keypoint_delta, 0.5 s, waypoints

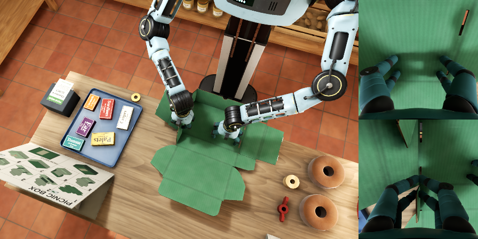R -19 1040 369, 0 100 0, 93 0 -37, 0, tips 19 -4 130, 19 6 130, -19 6 130, -19 -7 130. L 166 1084 319, -1 100 -2, 94 0 -35, 81, tips 19 49 131, 19 -48 131, -19 -48 131, -19 48 131. Base. Camera 1960, -3 94 35, 100 3 0

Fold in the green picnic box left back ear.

R521509516493500494499500486t500523485i500466474m500466474r500535474 L502513501495499498503499495t500498501i500501500m500501500r500500500 B500500500
